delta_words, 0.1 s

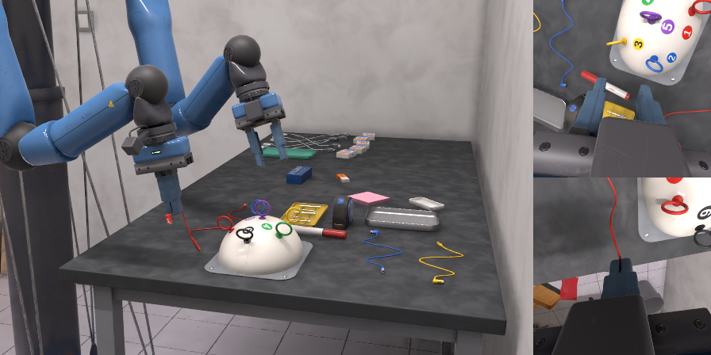R -167 329 1111, 19 98 -7, 97 -20 -17, 1. L 11 267 1256, 27 91 -30, -93 33 16, 38. Base. Camera 442, 0 24 97, 100 0 0

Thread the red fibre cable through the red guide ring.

R left 1 up 4 near 3 tipaway 2 cw 7 tipright 1 close 1 B500500500
